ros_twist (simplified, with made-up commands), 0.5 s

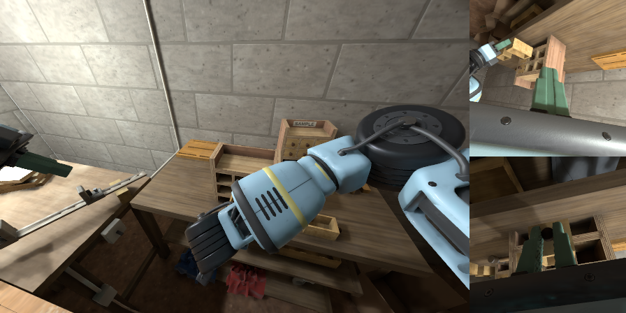R 461 0 902, 59 -16 -79, 25 97 -1, 14. L 478 373 1105, 26 -66 -71, 93 36 0, 0. Base. Head -1 35. Camera 203 -2 1328, 82 -2 -57, -2 -100 0

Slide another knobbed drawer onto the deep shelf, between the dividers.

right_twist: {linear: {x: 0.014, y: -0.008, z: -0.014}, angular: {x: -0.02, y: -0.16, z: 0.00}}
right_gripper: {position: 0.000}
left_twist: {linear: {x: 0.000, y: 0.000, z: 0.000}, angular: {x: 0.00, y: 0.00, z: 0.00}}
left_gripper: {position: 0.000}
cmd_vel: {linear: {x: 0.000, y: 0.000}, angular: {z: 0.000}}
head: {pan: 0.00, tilt: 0.00}
